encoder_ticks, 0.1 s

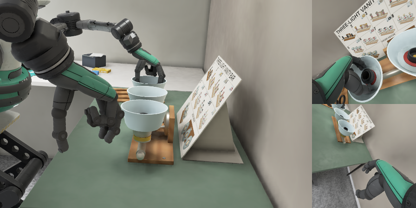R joints 111 100 -73 104 116 -83 -35, 424 -441 233, 1 -1 -100, 74 67 0, 62, tips 14 8 124, 23 85 125, 6 85 126, -10 40 66, -22 39 60. L joints 140 79 -119 127 69 -71 60, 502 279 145, -1 -1 -100, -99 -14 1, 54, tips 15 -12 124, 24 -81 126, 6 -81 126, -10 -40 66, -21 -39 60. Torso joints 156. Base. Camera 534 -945 457, 0 95 -30, 100 2 6
3309,3186,1222,3227,3367,1101,1653,62,14,8,124,23,85,125,6,85,126,-10,40,66,-22,39,60,3646,2942,699,3499,2833,1238,2732,54,15,-12,124,24,-81,126,6,-81,126,-10,-40,66,-21,-39,60,156,0,0,2048

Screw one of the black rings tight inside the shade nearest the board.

3308,3186,1221,3227,3368,1102,1652,62,15,8,124,23,85,125,6,85,126,-10,41,65,-21,39,60,3621,2818,713,3478,2804,1049,3097,54,15,-12,124,24,-80,126,6,-82,126,-10,-40,66,-21,-39,59,157,0,0,2048
